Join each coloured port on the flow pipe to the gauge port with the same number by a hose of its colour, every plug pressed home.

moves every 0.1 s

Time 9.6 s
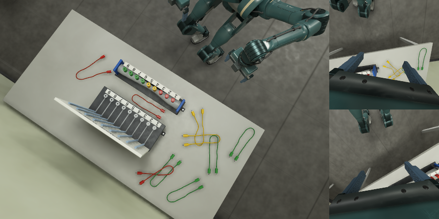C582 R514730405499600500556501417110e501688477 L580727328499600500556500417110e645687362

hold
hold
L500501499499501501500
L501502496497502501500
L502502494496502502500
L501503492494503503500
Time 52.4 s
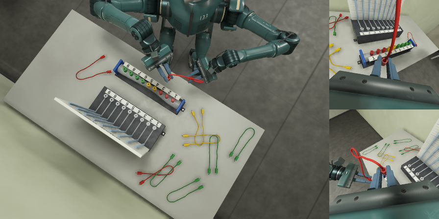C582 R503706308546562437420500441013e431703391 L528741320424559473460490591015e640723359

R464534468500490500500 L493515492498494498500
R465537468500490500500 L492516492498494497500e491490498
R469540469500491500500 L493517493498495497500
R474543471499492500500 L493516494498495498500
R479545472499493500500e496524488 L493517493499495499500
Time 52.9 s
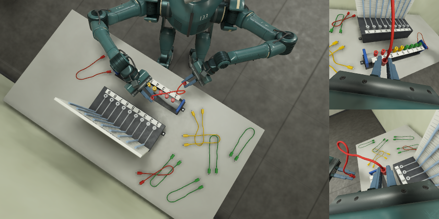C582 R486728292557562446431500427013e423721384 L523750316429561463451495587015e635720357

R483549472500494500500 L492518493499496499500
R487551473500494500500 L493518493499496498500
R489553474500494501500 L493518493499496498500
R490549476500495501500 L493517494499497499500
R491543479500496500500 L494515495499497499500
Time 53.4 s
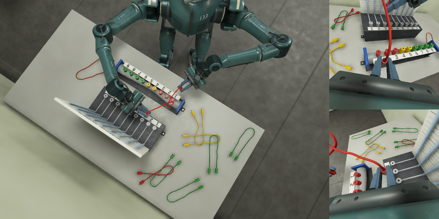C582 R479755278562563453440500420013e425735375 L519760312434562458445498583015e629719354

R493533484499497500500 L496511496499497499500e492497497
R495521490499498500500 L497507498
R498511494 L498504499
R499506497
R499503498
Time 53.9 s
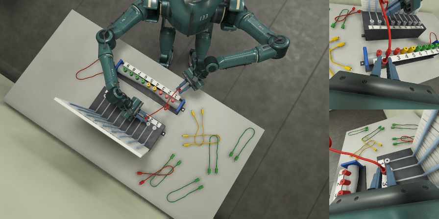C582 R477764274564562454442500419013e427741371 L518763311435562456443499582015e626719352

L500500500
R500501500501499500500
hold
R500500500500500500500
L500500500
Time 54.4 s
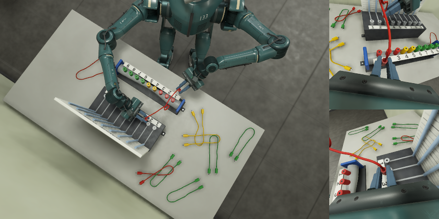C582 R477764273564562455443500418013e428741371 L518763311435562456443499582015e626719352

hold
R500500499
R502500497 L498501497
R506501495 L495501494499499500500
R512503490 L491502488
R516504485 L488503484
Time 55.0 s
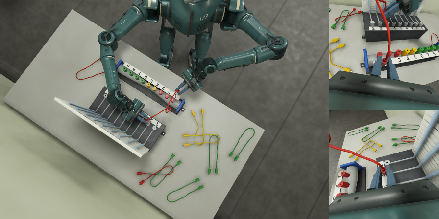C582 R480764271564562455443500418013e431742368 L516764309436562455442500582015e624719351

R517505482 L487504482
R516504483 L487505483
R513505488 L490506487
R508506492 L494506492
R503506496 L497506496
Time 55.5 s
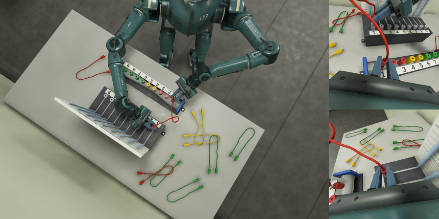C582 R487767263564562455443500418013e440743361 L510767301435562455443500582015e617722347

R501507499 L500507498500500499500e497499499
R500509500500500501500 L500509500
R500511500 L499510501
R500514500501500501500 L500515501501500499500
R500518500502500502500 L500518500
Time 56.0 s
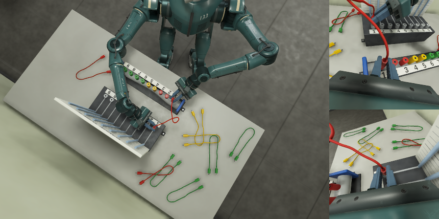C582 R487770263564562454442499418013e440745361 L510769300435561454442501582015e616723346

R500519500 L500519500
R500520500 L500520500503500497500
L500519500
hold
hold
R500520500 L500519500
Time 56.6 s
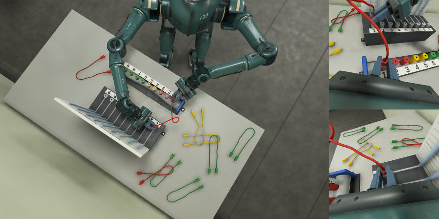C582 R487771263564561453442499419013e440745361 L510771300435561454442501582015e616724345

R500522500503499503500 L500520500
R500523500
hold
L500515500
L500509500503500498500
L500503500502500499500
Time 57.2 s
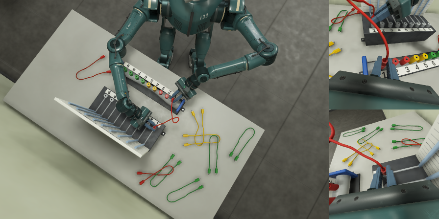C582 R487771263564561453442498419013e440746361 L510771300435561454442501582015e616724345

L500498500
R500523500 L500497500
Le500494502
hold
hold
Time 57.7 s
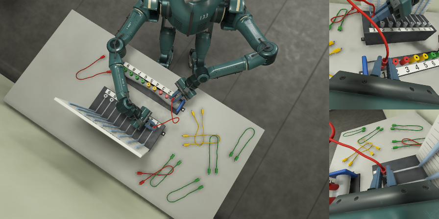C582 R487771263564561454442499418013e440745361 L510771300436562455442500582015e616723346

R500517500 L500498500
R500510500503500502500 L500500500
R501504500502500501500
R501498500501500500500
R501497500
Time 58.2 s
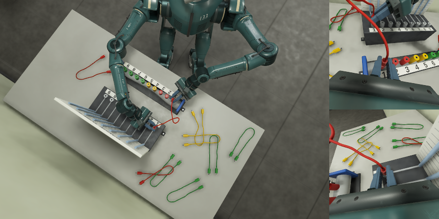C582 R487771263563563455442500418013e440745361 L510771300436562455442500582015e616723346

hold
hold
R501498500499500499514 L501500500499500500512
R501499500
hold
L500501500
